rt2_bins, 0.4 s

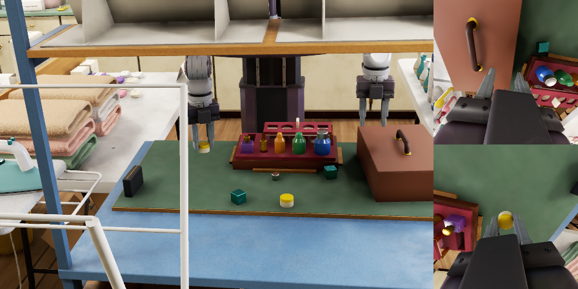R 502 -146 98, 1 0 -100, 42 -91 1, 33. L 466 322 158, 0 0 -100, -1 -100 0, 45. Base. Camera 1955 171 750, -90 -17 -40, -16 98 -6

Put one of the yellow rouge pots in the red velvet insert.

0 90 189 153 128 128 184 181 128 128 128 128 128 128 133 128 128 128
